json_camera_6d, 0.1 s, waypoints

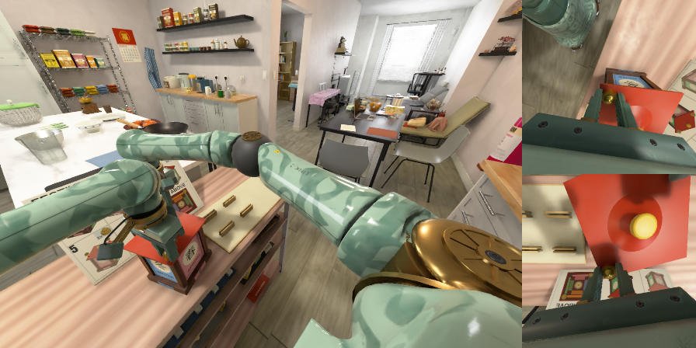R -297 110 538, 0 84 54, -37 50 -78, 25. L -223 188 417, 0 84 55, -92 -22 34, 25. Base. Head -45 33. Camera 572, 0 -84 -54
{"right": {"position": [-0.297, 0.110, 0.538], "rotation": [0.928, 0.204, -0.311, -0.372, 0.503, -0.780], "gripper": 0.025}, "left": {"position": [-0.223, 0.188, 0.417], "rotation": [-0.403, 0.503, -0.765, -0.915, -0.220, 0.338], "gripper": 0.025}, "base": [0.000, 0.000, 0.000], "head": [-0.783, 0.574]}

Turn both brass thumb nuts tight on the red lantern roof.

{"right": {"position": [-0.298, 0.110, 0.538], "rotation": [0.500, 0.471, -0.727, -0.866, 0.270, -0.421], "gripper": 0.020}, "left": {"position": [-0.223, 0.191, 0.416], "rotation": [-0.886, 0.254, -0.388, -0.464, -0.484, 0.742], "gripper": 0.019}, "base": [0.000, 0.000, -0.001], "head": [-0.783, 0.574]}
